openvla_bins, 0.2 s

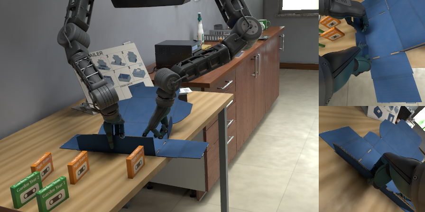R -171 142 1560, 5 99 16, 16 -17 97, 0, tips 15 33 122, 21 47 125, 5 46 123, -11 47 119. L 35 117 1507, 50 81 30, 86 -48 -15, 0, tips 26 -84 87, 32 -147 91, 5 -40 64, -10 -37 58. Base. Camera 644, -7 -95 -31

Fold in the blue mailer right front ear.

128 128 128 128 128 128 0 128 128 128 128 128 128 128 128 128 128 128 128 133 126 130 129 129 127 0 128 128 128 124 132 133 128 128 128 128 128 128 128 128 128
